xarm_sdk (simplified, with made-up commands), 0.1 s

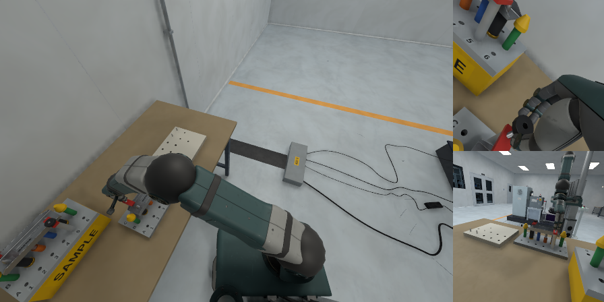R 283 651 167, 0 0 -100, 34 94 0, 24, tips 15 28 124, 24 67 125, 6 67 125. Base. Head 0 54. Camera 13 173 898, 59 0 -81, 0 -100 0
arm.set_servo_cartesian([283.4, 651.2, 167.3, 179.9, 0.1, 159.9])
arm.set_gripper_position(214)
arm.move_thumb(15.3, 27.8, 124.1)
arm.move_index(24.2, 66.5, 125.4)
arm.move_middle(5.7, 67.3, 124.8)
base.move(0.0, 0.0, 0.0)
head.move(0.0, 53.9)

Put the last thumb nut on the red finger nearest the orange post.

arm.set_servo_cartesian([283.0, 649.5, 166.5, 179.9, 0.1, 159.8])
arm.set_gripper_position(83)
arm.move_thumb(17.1, 42.6, 120.0)
arm.move_index(22.9, 58.8, 123.5)
arm.move_middle(5.6, 59.8, 122.1)
base.move(0.1, 0.0, 0.0)
